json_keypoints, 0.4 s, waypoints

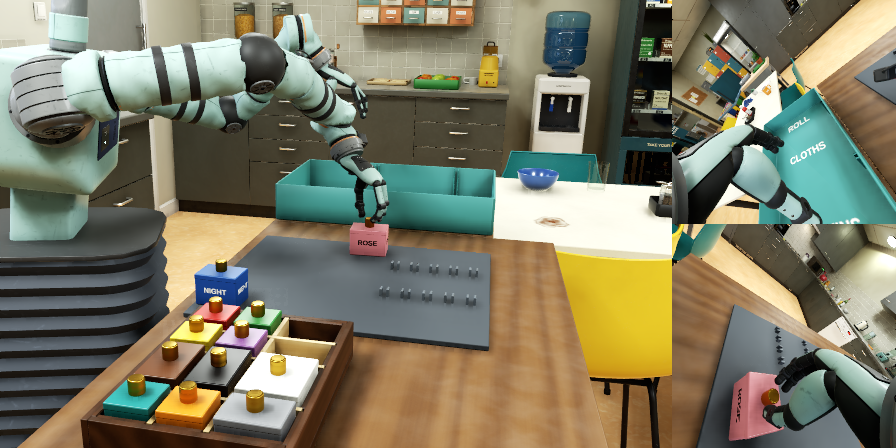R 582 -50 87, 0 0 -100, 54 -84 0, 27, tips 13 20 104, 20 59 105, 5 59 105. L 565 244 240, 0 0 -100, -100 0 0, 81, tips 13 10 103, 18 -89 104, 3 -90 105. Base. Camera 357 -1286 438, 12 95 -28, 99 -12 1
{"right": {"points": [582.2, -49.7, 206.7, 569.2, -30.3, 86.6, 594.7, -69.7, 86.7], "thumb": [12.8, 19.5, 104.3], "index": [19.8, 59.0, 105.3], "middle": [5.1, 59.1, 105.4]}, "left": {"points": [565.3, 243.9, 359.9, 514.7, 243.9, 240.0, 615.3, 243.9, 239.7], "thumb": [12.8, 10.3, 103.3], "index": [17.8, -89.0, 104.3], "middle": [3.5, -89.5, 105.3]}, "base": [0.0, 0.0, 0.000]}

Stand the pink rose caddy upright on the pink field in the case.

{"right": {"points": [582.3, -49.2, 194.8, 573.0, -35.2, 74.8, 591.2, -63.5, 74.9], "thumb": [12.8, 25.6, 104.4], "index": [19.8, 50.9, 105.3], "middle": [5.0, 50.8, 105.4]}, "left": {"points": [565.5, 244.0, 359.7, 514.9, 244.2, 239.9, 615.5, 244.2, 239.6]}, "base": [0.1, 0.1, 0.000]}
